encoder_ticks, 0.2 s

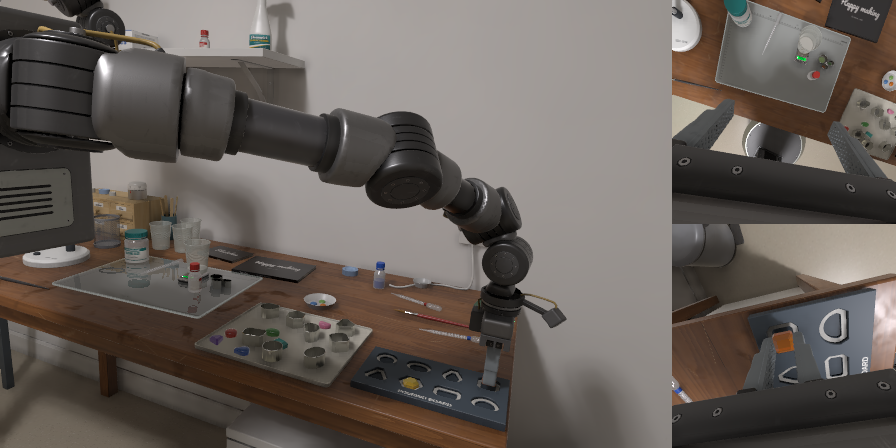R joints 83 42 -128 34 -58 31 -6, 569 -609 795, 0 0 -100, -99 -17 0, 22. L joints 143 27 -111 132 -70 25 -153, 425 201 1161, 25 7 -97, 28 -96 0, 110. Torso joints 734. Base. Camera -191 -743 1209, 83 51 -22, 54 -84 6
2989,2521,589,2437,1394,2398,1982,22,3673,2360,788,3547,1248,2330,308,110,734,0,0,2048

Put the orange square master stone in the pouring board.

2976,2513,587,2423,1404,2405,1984,20,3673,2360,789,3547,1248,2330,308,110,734,0,0,2048
